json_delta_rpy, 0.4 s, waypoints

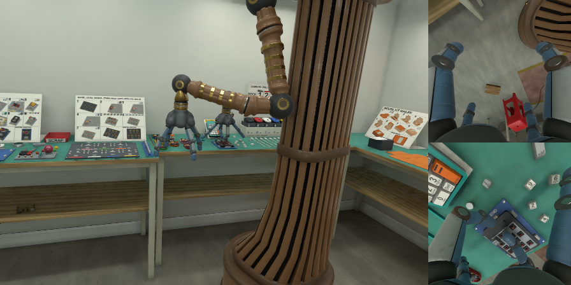R 599 -61 813, 8 -3 -100, -93 35 -9, 28, tips 0 -25 163, 146 0 158, 0 23 161, -142 0 161. L 198 539 915, 0 0 -100, 0 -100 0, 195, tips 0 110 179, 110 0 179, 0 -110 179, -110 0 179. Base. Camera -855 1211 1276, 75 -62 -25, -62 -78 7

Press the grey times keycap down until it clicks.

{"right": {"position": {"x": 1.0, "y": -0.8, "z": -6.9}, "rotation": {"roll": -0.1, "pitch": -0.1, "yaw": -0.1}, "grip": 0.16, "thumb": {"thumb_x": 0.0, "thumb_y": -0.5, "thumb_z": 0.0}, "index": {"index_x": 0.1, "index_y": 0.0, "index_z": 0.4}, "middle": {"middle_x": 0.1, "middle_y": 3.6, "middle_z": 4.4}, "ring": {"ring_x": -3.9, "ring_y": 0.0, "ring_z": -3.7}}, "left": {"position": {"x": 0.9, "y": 0.0, "z": -0.2}}, "base": {"forward": -0.1, "left": 0.0, "turn_left": 0.0}}
